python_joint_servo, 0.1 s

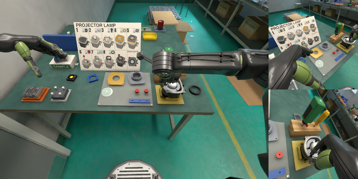R joints 93 33 -98 114 57 -102 121, 477 -150 130, 1 0 -100, 75 -66 1, 0, tips 15 36 124, 16 58 125, 6 44 72, -10 40 65, -22 40 58. L joints 53 71 -26 100 111 -79 17, 440 293 288, -21 -54 -82, -93 36 1, 96, tips 15 12 123, 21 -106 124, 4 -106 125, -13 -107 122, -28 -104 102. Torso joints 400. Base. Head -1 51. Camera 99 1 555, 63 -1 -78, -2 -100 0
right.servo_j([1.624, 0.581, -1.716, 1.984, 1.003, -1.784, 2.104])
right.gripper.move(0.000)
right.move_thumb(0.015, 0.036, 0.124)
right.move_index(0.016, 0.058, 0.125)
right.move_middle(0.006, 0.044, 0.072)
right.move_ring(-0.010, 0.040, 0.065)
right.move_little(-0.022, 0.040, 0.058)
left.servo_j([0.932, 1.239, -0.460, 1.745, 1.938, -1.379, 0.291])
left.gripper.move(0.096)
left.move_thumb(0.015, 0.012, 0.123)
left.move_index(0.021, -0.106, 0.124)
left.move_middle(0.004, -0.106, 0.125)
left.move_ring(-0.013, -0.107, 0.122)
left.move_little(-0.028, -0.104, 0.102)
torso.move(0.400)
base.move(0.000, 0.000, 0.000)
head.move(-0.015, 0.887)

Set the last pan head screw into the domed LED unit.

right.servo_j([1.689, 0.640, -1.773, 1.946, 1.091, -1.814, 2.195])
right.move_thumb(0.015, 0.038, 0.124)
right.move_index(0.016, 0.057, 0.126)
right.move_little(-0.021, 0.040, 0.058)
left.servo_j([0.940, 1.237, -0.460, 1.742, 1.937, -1.387, 0.294])
torso.move(0.397)
